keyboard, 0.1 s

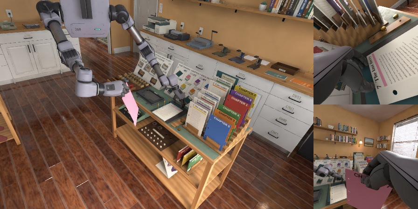R -130 512 864, 45 66 61, 85 -52 -7, 0, tips 15 41 123, 21 52 125, 5 50 125, -12 43 56, -28 41 50. L 248 845 1248, 0 100 0, -76 0 64, 51, tips 15 -14 125, 24 -80 125, 5 -80 125, -11 -40 66, -27 -37 60. Base. Camera 867, 5 56 82, 100 -8 0

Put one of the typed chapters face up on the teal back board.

L> a3 s3
